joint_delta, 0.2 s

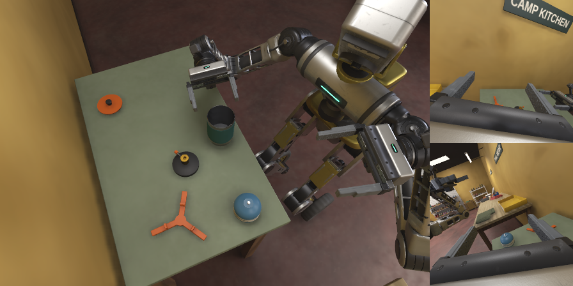R joints 27 36 9 122 -77 71 -17, 418 -159 294, 38 92 -7, 91 -39 -13, 110. L joints 72 47 -5 135 -112 89 35, 390 193 461, 89 -46 -7, -46 -89 -1, 110. Torso joints 305. Base. Camera 711 265 961, -28 -41 -87, -82 57 0

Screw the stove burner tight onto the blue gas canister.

R474493518492499502442500 L485488481509490492501500
